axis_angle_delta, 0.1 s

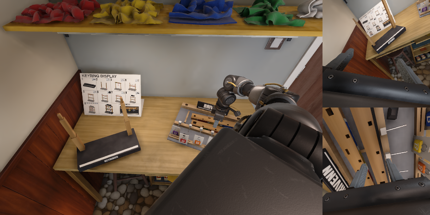R 296 -708 91, 0 1 -100, -37 93 1, 48. L 341 138 268, 75 -59 -30, -59 -40 -70, 110. Base. Head -45 46. Camera 107 -58 826, 49 -49 -72, -71 -71 0

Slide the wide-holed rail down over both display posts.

right position: -1.7 -1.3 -1.3; rotation: -0.41 0.74 0.54 3.2
left position: 0.0 0.0 0.0
base: 0.0 0.0 0.0
head: -0.1 0.0
